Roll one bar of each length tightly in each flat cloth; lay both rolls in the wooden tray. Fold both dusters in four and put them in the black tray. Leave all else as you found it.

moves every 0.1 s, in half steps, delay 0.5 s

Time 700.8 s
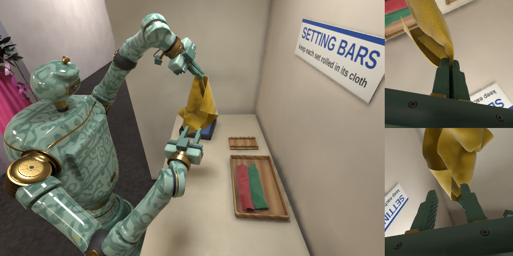C535 R495593387529486595404500529035e425645315 L506558421562574525535445576002e427548455

R495548520506494498500
R495550520506494498500
R495550518506494500500
R495548518506494500500
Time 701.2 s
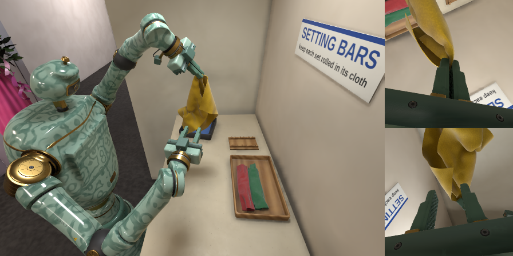C535 R495594388528486595404500529035e425646315 L505558421562574525535445576002e426548455

R495546518506494498500
R495548520506494498500
R495548518506494498500
R495548518506494500500
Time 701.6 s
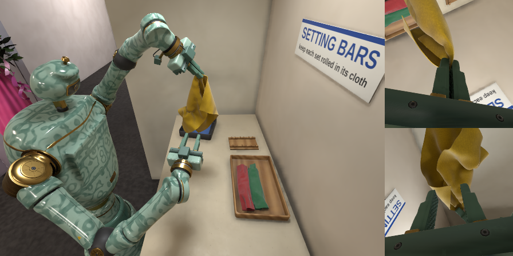C535 R494605392524481595403500525035e422654321 L505558421562574525535445576002e426548455

R495548518508494499500
R495548518508494497500
R495546516506494498500
R497526510
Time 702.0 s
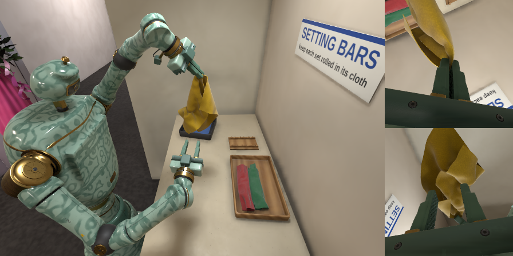C535 R493616396519475595402500520035e418661328 L505558421562574525535445576002e426548455

R498508504
hold
hold
hold
